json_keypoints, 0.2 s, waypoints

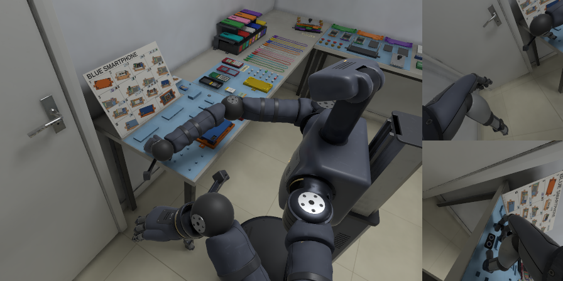R 618 24 12, -10 -56 -82, 98 -18 0, 30, tips 16 16 107, 16 79 108, 6 44 74, -10 40 66, -22 39 59. L 365 405 219, 0 0 -100, -100 0 0, 96, tips 15 12 123, 21 -106 124, 4 -106 125, -13 -107 122, -28 -104 102. Base. Camera 203 635 800, 23 -68 -69, -93 -37 7
{"right": {"points": [630.2, 90.8, 110.2, 593.3, 28.1, 11.5, 642.6, 19.2, 11.5], "thumb": [16.2, 16.0, 106.9], "index": [16.0, 78.7, 107.7], "middle": [6.5, 43.7, 74.0], "ring": [-10.2, 40.4, 65.9], "little": [-21.6, 39.1, 59.2]}, "left": {"points": [364.6, 405.0, 339.4, 306.6, 404.9, 219.4, 422.6, 405.0, 219.4], "thumb": [15.1, 12.0, 123.1], "index": [21.1, -105.7, 124.2], "middle": [4.0, -106.2, 125.3], "ring": [-12.5, -106.9, 121.5], "little": [-28.1, -104.4, 102.2]}, "base": [0.0, 0.0, 0.000]}

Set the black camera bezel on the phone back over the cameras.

{"right": {"points": [630.3, 89.5, 107.2, 594.2, 26.9, 8.3, 642.9, 18.2, 8.3], "thumb": [17.1, 16.0, 107.2], "index": [16.0, 78.8, 107.7], "middle": [6.5, 42.9, 74.1], "ring": [-10.3, 39.9, 66.2], "little": [-21.1, 38.2, 59.3]}, "left": {"points": [364.5, 405.4, 338.9, 306.5, 405.3, 218.9, 422.5, 405.4, 218.8]}}
